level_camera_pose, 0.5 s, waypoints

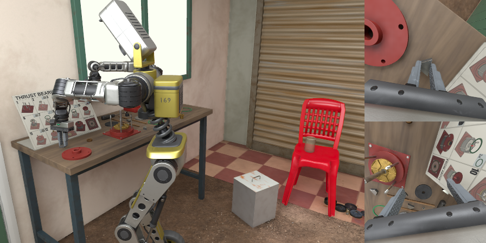R -507 412 1666, 0 100 0, -99 0 11, 94. L -617 565 1385, -3 100 -8, -95 0 32, 20. Base. Camera 591, 0 31 95, 100 0 0
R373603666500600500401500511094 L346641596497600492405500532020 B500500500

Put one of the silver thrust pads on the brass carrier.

L346616596497600492405500532009
